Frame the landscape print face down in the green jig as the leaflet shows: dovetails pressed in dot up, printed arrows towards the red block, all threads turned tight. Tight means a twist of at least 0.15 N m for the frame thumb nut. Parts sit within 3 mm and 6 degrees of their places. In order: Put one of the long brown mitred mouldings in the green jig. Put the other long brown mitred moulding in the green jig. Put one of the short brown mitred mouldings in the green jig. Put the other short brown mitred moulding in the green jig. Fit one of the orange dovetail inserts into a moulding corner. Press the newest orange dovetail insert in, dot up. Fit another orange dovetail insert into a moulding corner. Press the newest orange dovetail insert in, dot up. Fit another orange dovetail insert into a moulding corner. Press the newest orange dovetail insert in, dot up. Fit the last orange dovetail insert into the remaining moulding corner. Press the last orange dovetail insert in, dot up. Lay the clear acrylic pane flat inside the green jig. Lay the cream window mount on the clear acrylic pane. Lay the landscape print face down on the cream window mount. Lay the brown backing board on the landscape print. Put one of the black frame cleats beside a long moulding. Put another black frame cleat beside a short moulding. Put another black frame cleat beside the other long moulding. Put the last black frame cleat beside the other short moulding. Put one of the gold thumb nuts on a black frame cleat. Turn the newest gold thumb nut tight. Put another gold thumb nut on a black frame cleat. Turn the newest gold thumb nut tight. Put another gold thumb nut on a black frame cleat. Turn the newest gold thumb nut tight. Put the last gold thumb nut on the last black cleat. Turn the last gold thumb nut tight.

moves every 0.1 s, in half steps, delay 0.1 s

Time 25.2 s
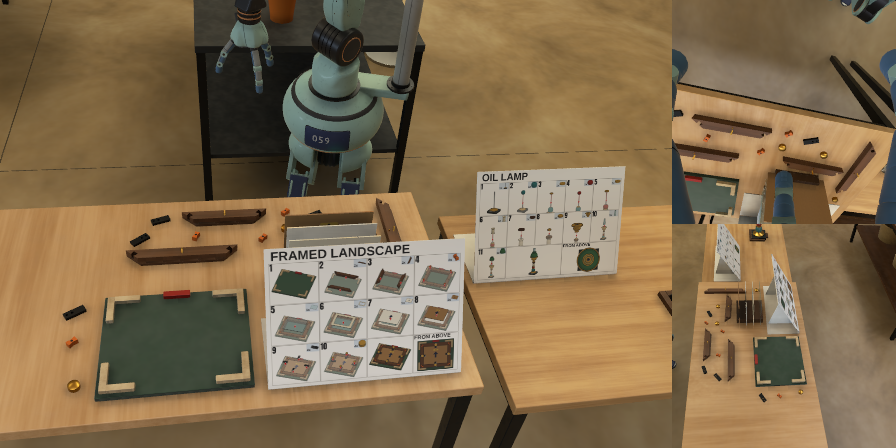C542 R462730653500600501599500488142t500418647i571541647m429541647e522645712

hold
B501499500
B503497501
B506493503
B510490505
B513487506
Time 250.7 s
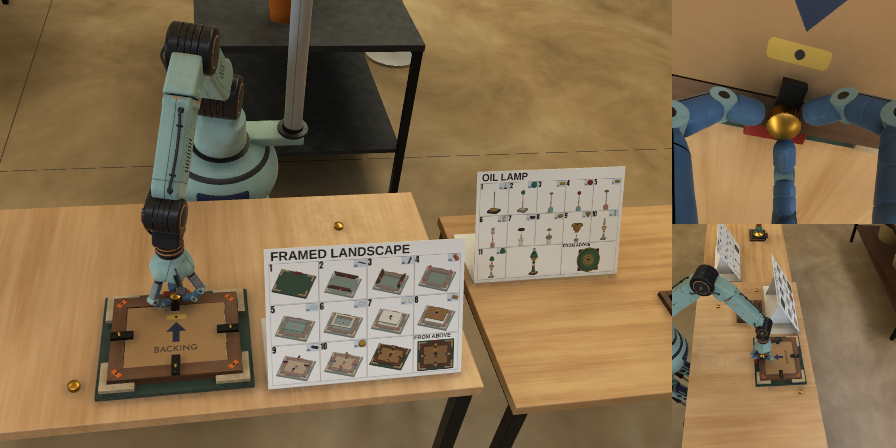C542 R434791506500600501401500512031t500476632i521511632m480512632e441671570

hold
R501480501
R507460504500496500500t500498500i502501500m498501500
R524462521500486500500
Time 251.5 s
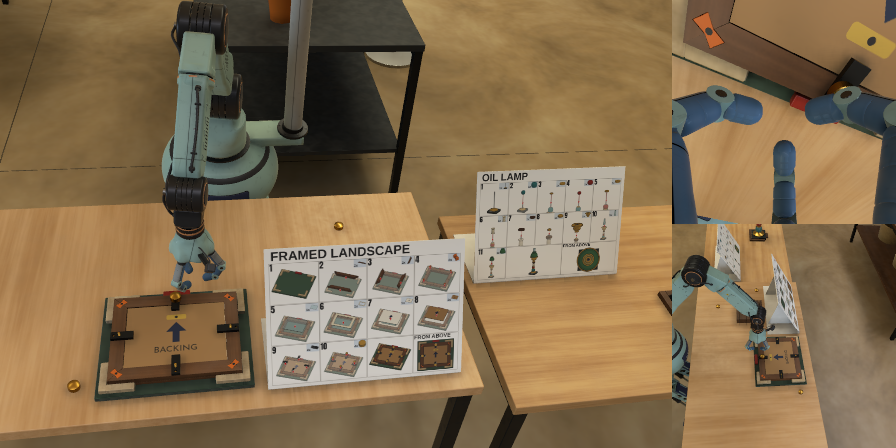C542 R446784516500600500401500488035t500474632i522513632m478513633e446663579

R598504586501444499500
R597504584501444499500
R600504584501444499500
R598506583501444499500
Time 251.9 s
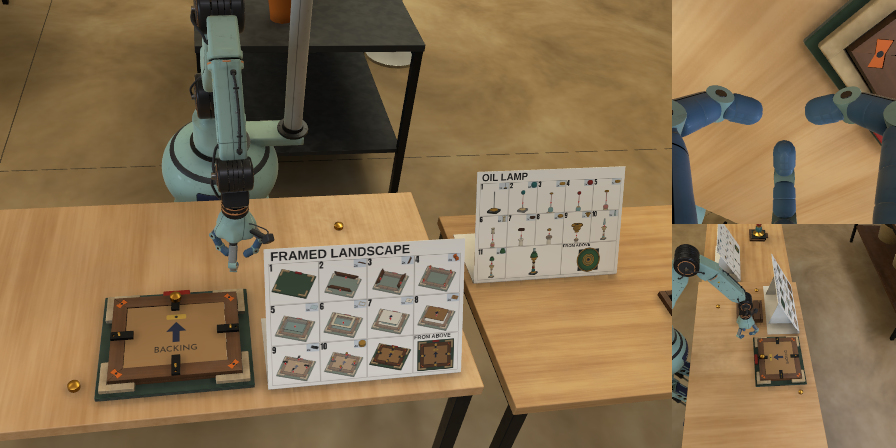C542 R468784534500600500415499447035t500474632i522513632m478513633e453657590

R600508584501442499500
R600508584501442499500
R600508584501444499500
R601510583501444499500
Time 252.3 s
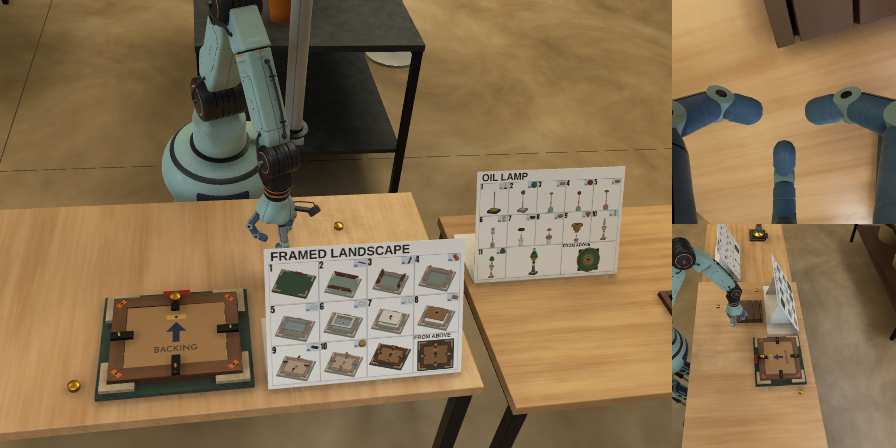C542 R489786553499600500445499416035t500474632i522513632m478513633e460654597

R601512583501444499500
R600512582501444499500
R597514581501444499500
R591516576503448497500
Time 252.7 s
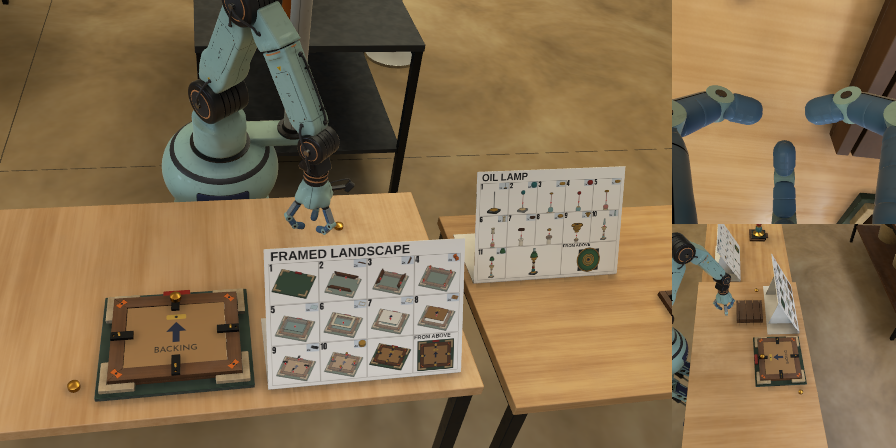C542 R511788571499600499486499401035t500474632i522513632m478513633e469655601

R580520564504456499500
R556524546501470499500
R532526524501484499500
R514516511501492499500
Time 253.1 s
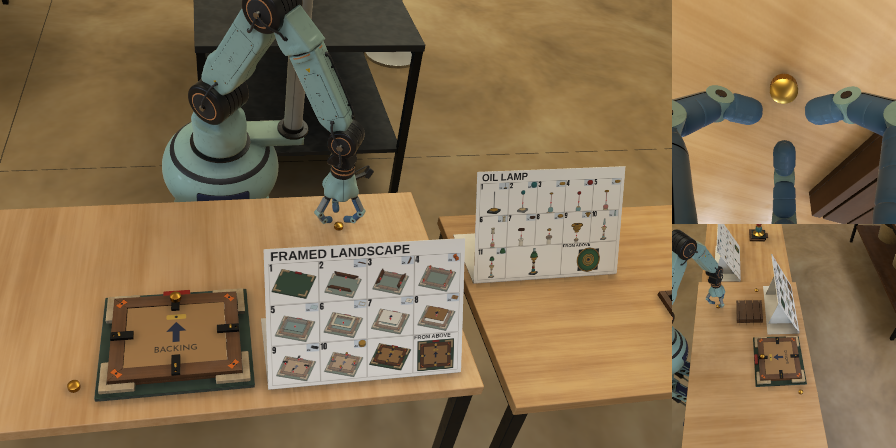C542 R526793583499600500514500401035t500474632i522513632m478513633e480658603

hold
hold
hold
R500518497
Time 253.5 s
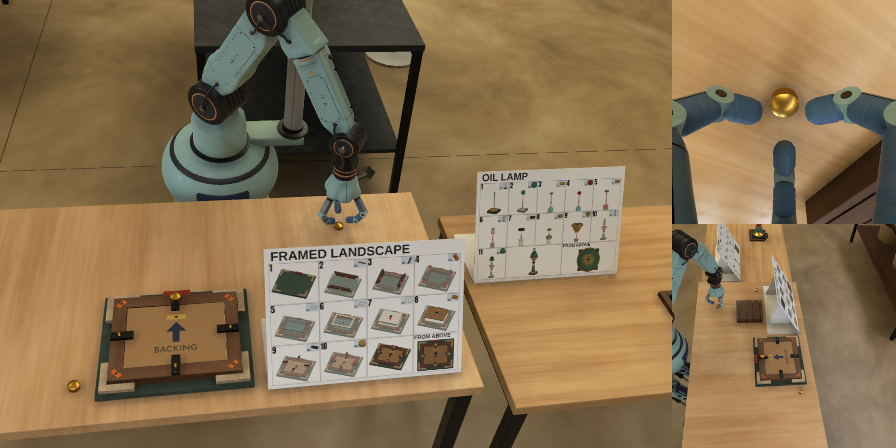C542 R527794584499600500516500401035t500474632i522513632m478513633e482659602

R501534499
R501534499
R500526500
R499514501
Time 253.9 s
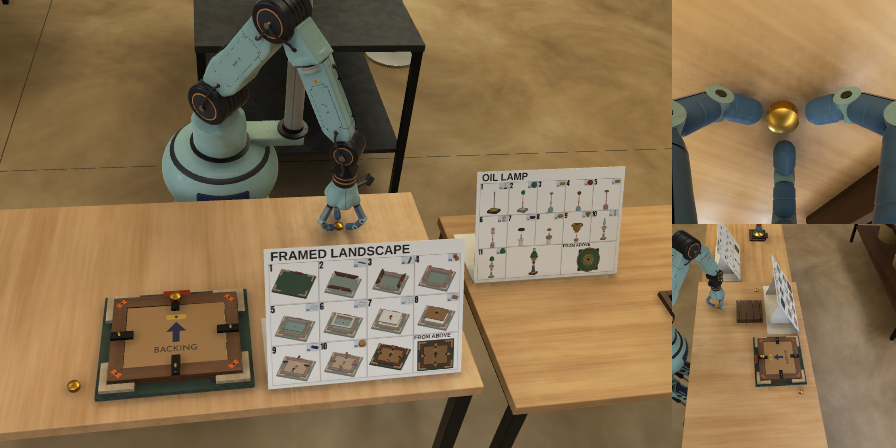C542 R527800583499600500516500401035t500474632i522513632m478513633e485662600

hold
R500500500
Rt500507500i495497500m505497500
Rt500503499i498499499m502498499
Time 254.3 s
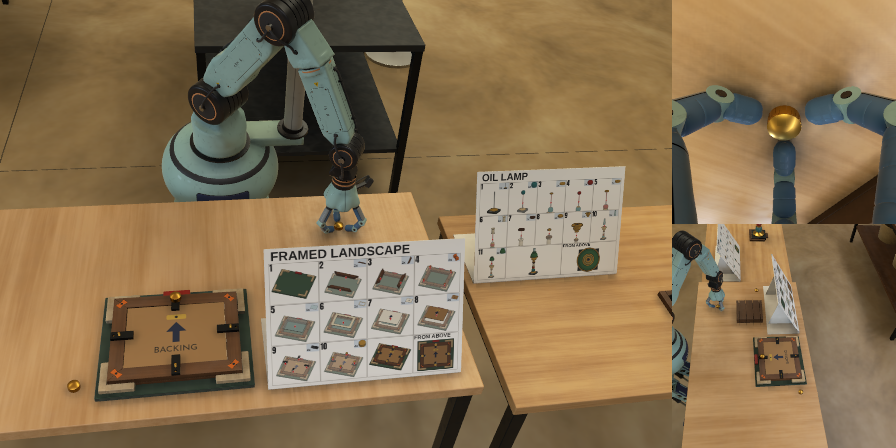C542 R527801584499600500516500401035t500474632i522513632m478513633e486663599

Rt500509496i489494494m511493494
Rt500503500i496498500m504497500
hold
Rt500501499i496498498m504498498
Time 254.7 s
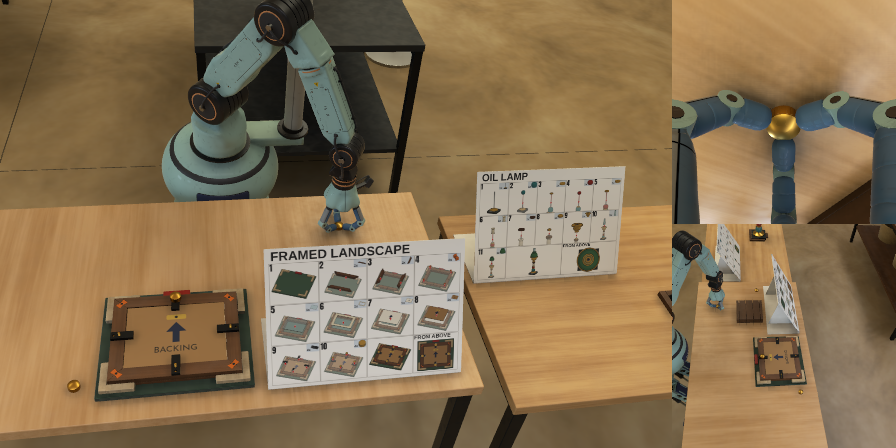C542 R527801584500600500516500401021t500481631i516509631m484509631e486663599

Rt500510493i485492488m515492488
Rt500516488i478487479m522487479
Rt500516489m522488480
hold
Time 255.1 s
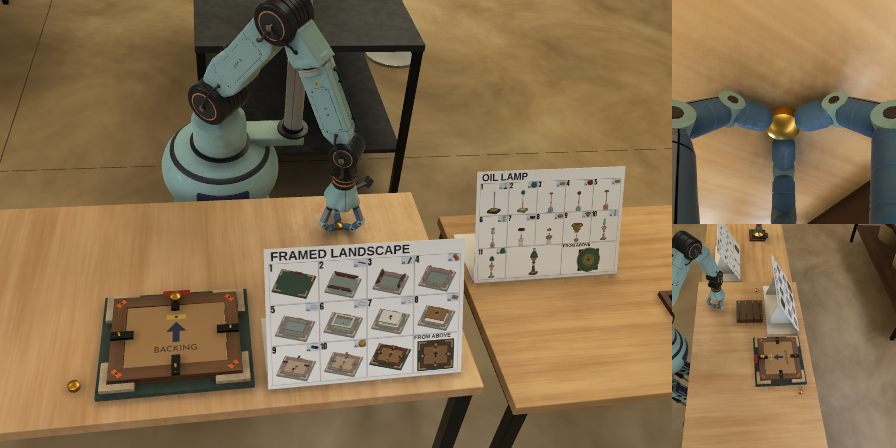C542 R527801584499600500516500401019t500482630i515509630m485508630e486663599

hold
R500480497500498500500
R494458491500494500500
R478454472500474500500
R461458446500452500500
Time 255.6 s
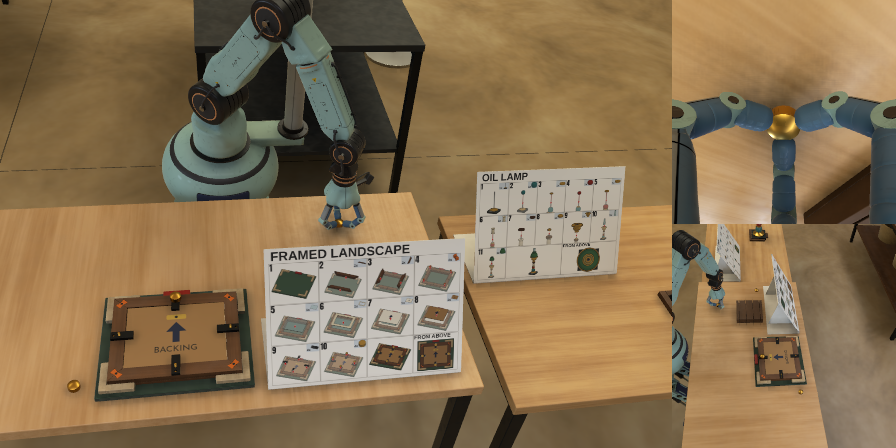C542 R526797583500600500518500402019t500482630i515509630m485508630e483660601

R448466422500436500500t500514490i479488482m521488481
R439472409499424499500
R433476403497416500500
R432478399497414500500
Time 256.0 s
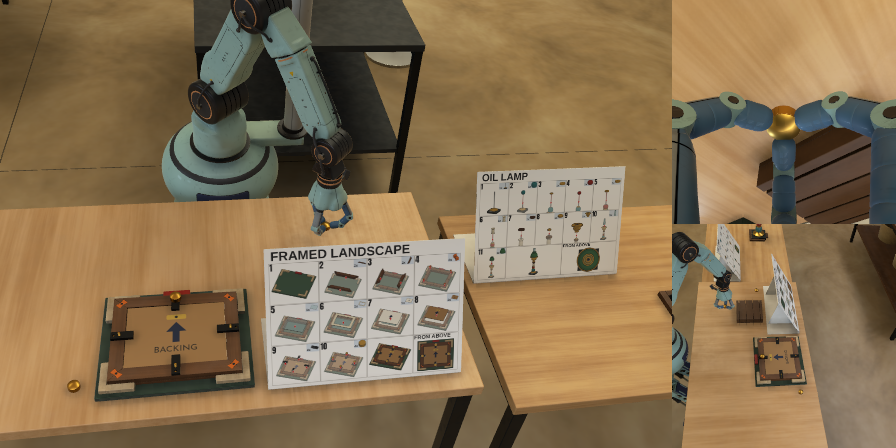C542 R516789567501600500560500420019t500482630i515509630m485508630e473657599

R433484398497414500500
R434490399496416501500
R434494399496416501500
R433496398496416501500
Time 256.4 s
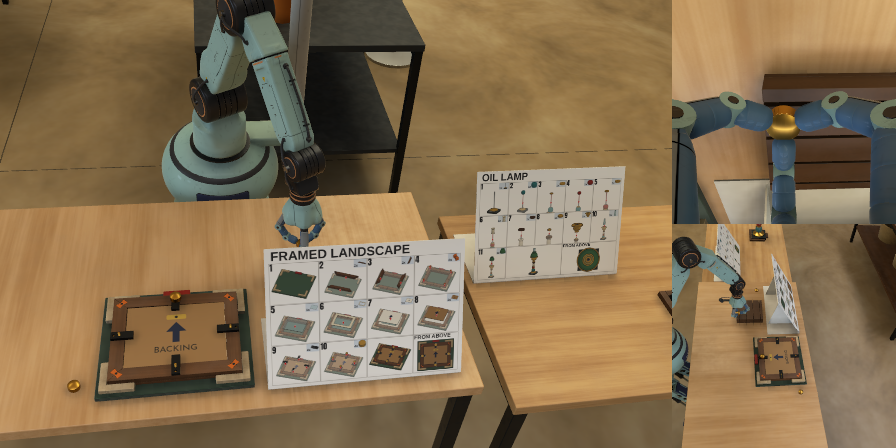C542 R501785546502600500596498472019t500482630i515509630m485508630e466658593

R433496398496416501500
R434498399496414501500
R433498398496414501500
R433498398496416501500
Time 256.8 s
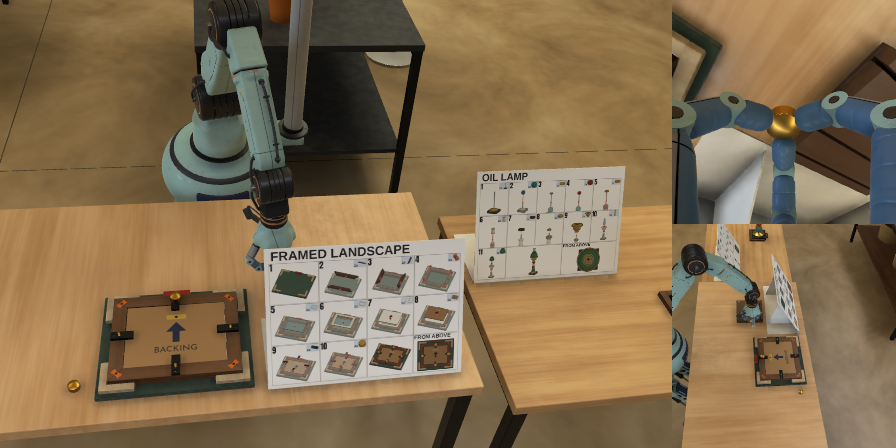C542 R486784524503600500594497535019t500482630i515509630m485508630e461662583

R436500398496416501500
R442502398496416501500
R453504403497424503500
R465510416499434507500
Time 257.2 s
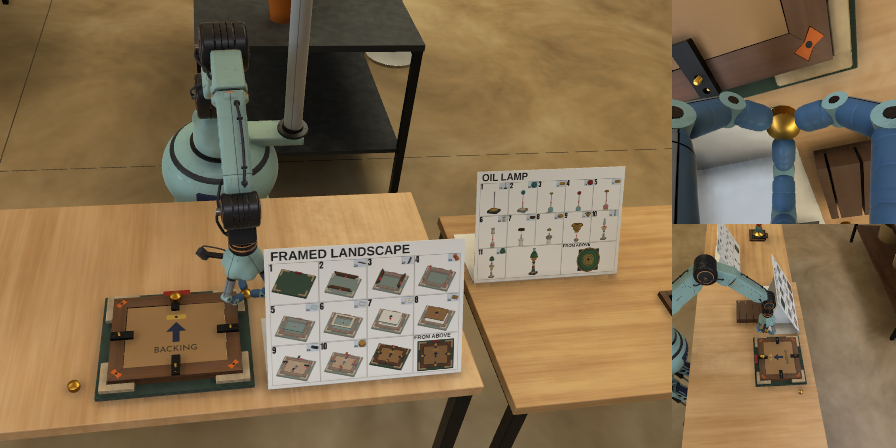C542 R472784501503600500554498584019t500482630i515509630m485508630e456671571

R481518440499452507500
R490522465499472504500
R496516484499488501500
hold
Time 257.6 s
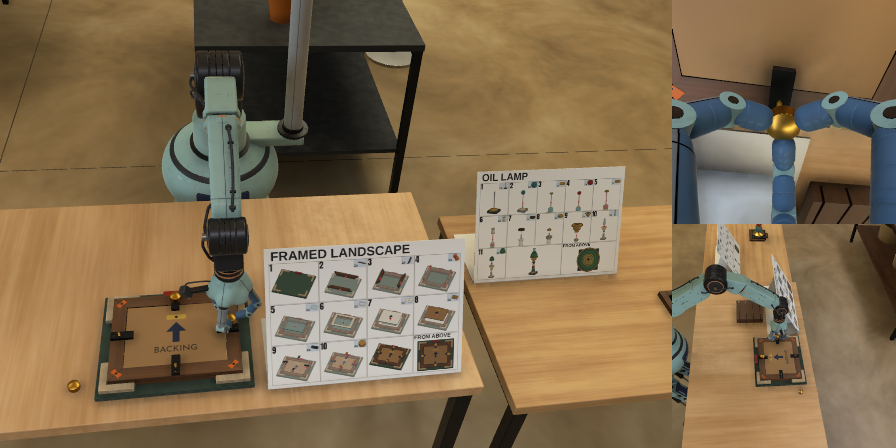C542 R467788488500600501520499598019t500482630i515509630m485508630e456681562

hold
hold
R501500499497500500500
R501504501496500501500
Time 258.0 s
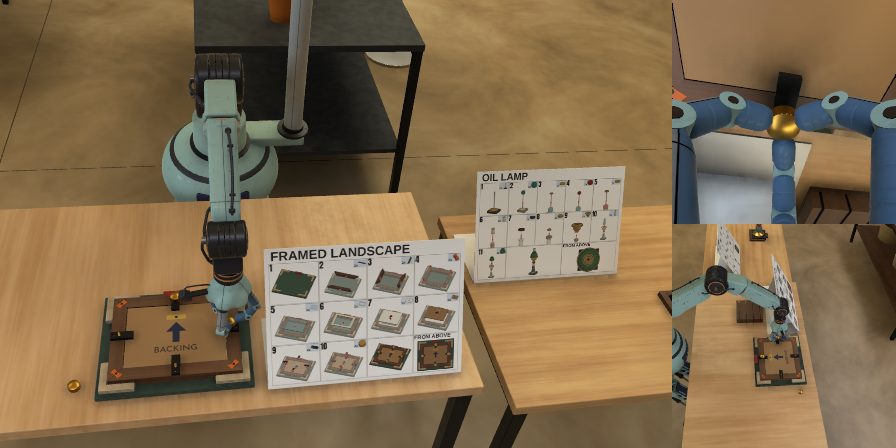C542 R467788487500600501519499598019t500482630i515509630m485508630e456682562

R503506503497500503500
R501508501497500503500
R500510500
R500510500
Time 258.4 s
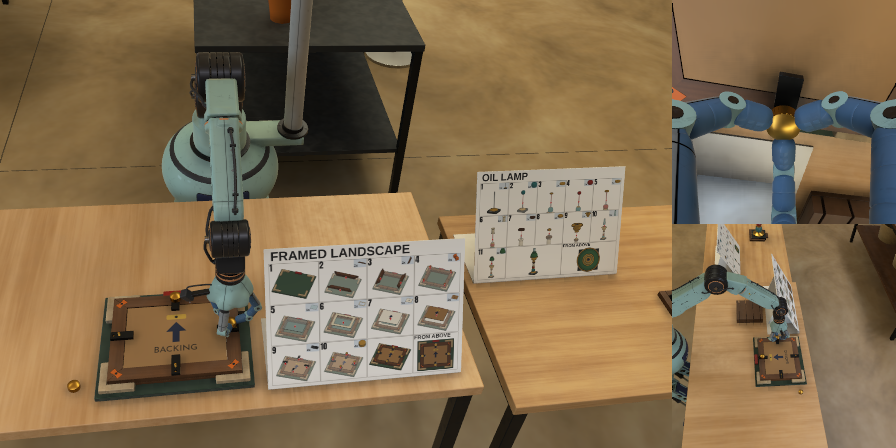C542 R467790487498600498519502598019t500482630i515509630m485508630e456681562

R500510500
hold
hold
R501502499500524500500
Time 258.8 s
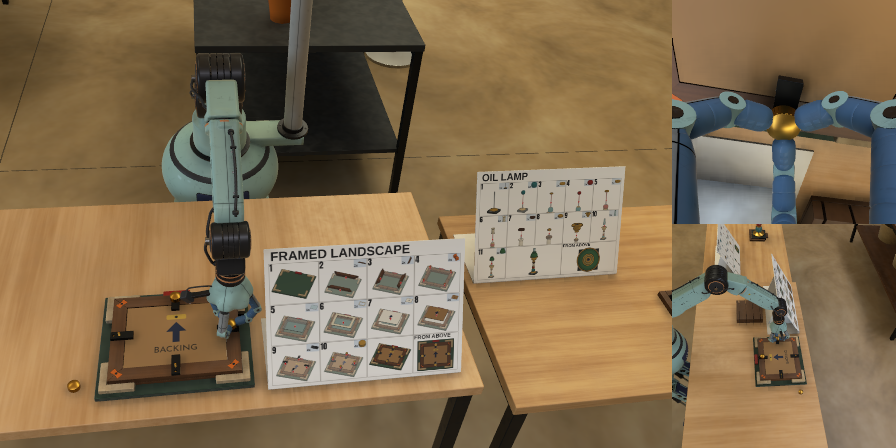C542 R467791487498600498519502598019t500482630i515509630m485508630e456682562

R501500499500552500500
R501500499501580499500
R501500499501602499500
R501500499500612500500
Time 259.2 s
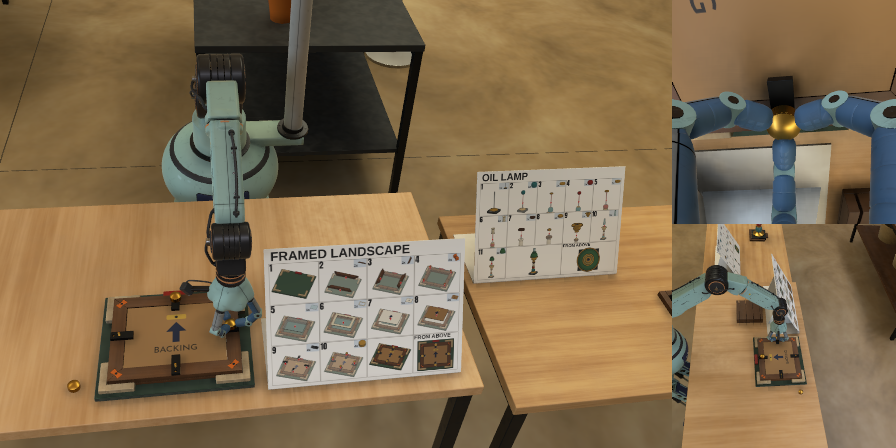C542 R467791487498600499552502585019t500482630i515508630m486509630e456682561

R501500499500614500500
R500500497500614500500
R500500497500614500500
R499500499500612500500
